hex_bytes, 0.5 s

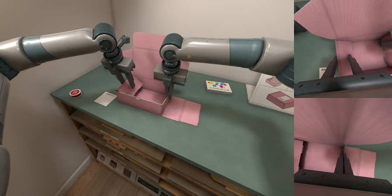R 109 388 475, 10 97 23, 91 0 -41, 2. L -95 354 526, 16 93 34, 91 0 -42, 45. Base. Head 12 40. Camera 424, 0 65 76, 100 0 0

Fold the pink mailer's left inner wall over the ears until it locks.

800800800800800800FFF78879491E805800801CC0800800800800800
